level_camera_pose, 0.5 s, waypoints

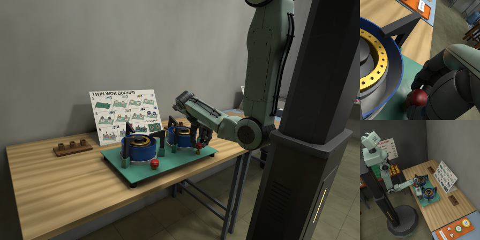R 138 413 944, 0 100 0, 85 0 52, 26, tips 20 31 148, 31 75 149, 8 78 150, -13 52 68. Base. Camera 503, 3 30 95, 99 -10 0
R534603486500600500585500552026t500500500i500500500m500500500r500500500 B500500500

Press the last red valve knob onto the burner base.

R534602486500600500585500552012t502525493i498490497m499488496r500499500
